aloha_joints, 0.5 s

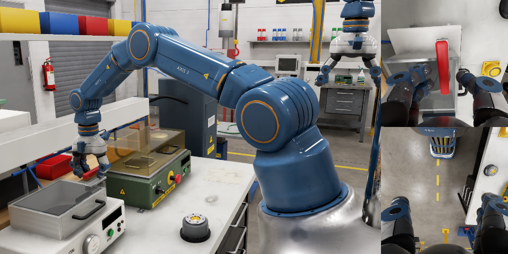R joints -29 25 14 97 -21 74 -38, 376 43 1385, 0 0 -100, 0 100 0, 115, tips 0 -72 116, 15 70 117, -15 70 117. L joints 65 46 -14 62 6 54 14, 201 734 1098, 0 0 -100, 0 -100 0, 38, tips 0 31 116, 15 -29 117, -15 -30 117. Torso joints 421. Camera -570 101 1476, 90 36 -25, 37 -93 0
[1.137, 0.795, -0.249, 1.081, 0.097, 0.944, 0.244, 0.33, 0.000, 0.031, 0.116, 0.015, -0.029, 0.117, -0.015, -0.030, 0.117, -0.510, 0.437, 0.247, 1.692, -0.373, 1.292, -0.671, 1.00, 0.000, -0.072, 0.116, 0.015, 0.070, 0.117, -0.015, 0.070, 0.117, 0.421]

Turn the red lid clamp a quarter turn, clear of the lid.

[1.139, 0.800, -0.248, 1.079, 0.098, 0.941, 0.243, 0.18, 0.000, 0.021, 0.116, 0.015, -0.020, 0.118, -0.015, -0.020, 0.118, -0.510, 0.437, 0.247, 1.692, -0.373, 1.292, -0.670, 1.00, 0.000, -0.072, 0.116, 0.015, 0.070, 0.117, -0.015, 0.070, 0.117, 0.421]
